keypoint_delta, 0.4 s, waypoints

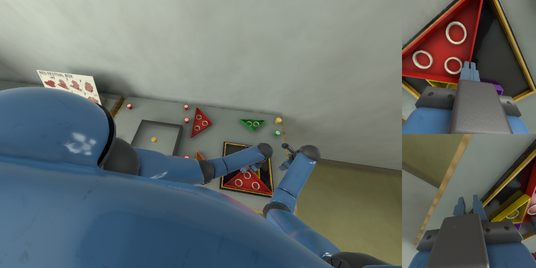R 490 792 222, 1 100 0, -82 0 -58, 21. L 256 813 211, -21 97 -16, -58 1 81, 3. Base. Camera 850, 0 87 49, 100 0 0

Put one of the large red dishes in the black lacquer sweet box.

R500500500500500500500500500 L499500500493500513511500487 B500500500
